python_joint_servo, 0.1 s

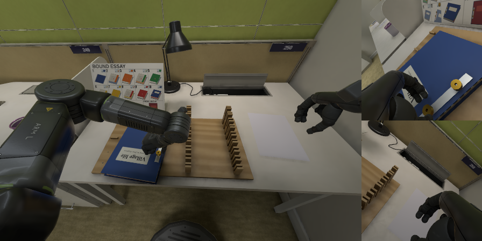R joints 71 60 -34 119 70 -96 35, 466 -281 265, 0 0 -100, 99 17 0, 30, tips 15 25 124, 24 69 125, 7 69 126, -10 40 66, -21 39 59. L joints 99 32 -106 118 78 -112 170, 396 190 81, 0 0 -100, -11 -99 0, 29, tips 15 -25 125, 24 -69 126, 6 -68 125, -10 -40 66, -21 -39 60. Torso joints 222. Base. Head 13 40. Camera 130 18 560, 67 17 -72, 22 -98 -3
right.servo_j([1.233, 1.054, -0.601, 2.080, 1.224, -1.669, 0.619])
right.gripper.move(0.030)
right.move_thumb(0.015, 0.025, 0.124)
right.move_index(0.024, 0.069, 0.125)
right.move_middle(0.007, 0.069, 0.126)
right.move_ring(-0.010, 0.040, 0.066)
right.move_little(-0.021, 0.039, 0.059)
left.servo_j([1.719, 0.552, -1.858, 2.058, 1.362, -1.959, 2.970])
left.gripper.move(0.029)
left.move_thumb(0.015, -0.025, 0.125)
left.move_index(0.024, -0.069, 0.126)
left.move_middle(0.006, -0.068, 0.125)
left.move_ring(-0.010, -0.040, 0.066)
left.move_little(-0.021, -0.039, 0.060)
torso.move(0.222)
base.move(0.000, 0.000, 0.000)
head.move(0.222, 0.694)

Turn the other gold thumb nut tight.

right.servo_j([1.231, 1.054, -0.601, 2.080, 1.223, -1.668, 0.619])
right.move_middle(0.007, 0.068, 0.126)
right.move_little(-0.021, 0.039, 0.060)
left.servo_j([1.740, 0.537, -1.904, 2.058, 1.371, -1.919, 2.987])
left.gripper.move(0.028)
left.move_thumb(0.015, -0.026, 0.125)
left.move_middle(0.007, -0.068, 0.125)
left.move_little(-0.021, -0.039, 0.059)
base.move(0.000, 0.000, 0.001)
head.move(0.224, 0.694)
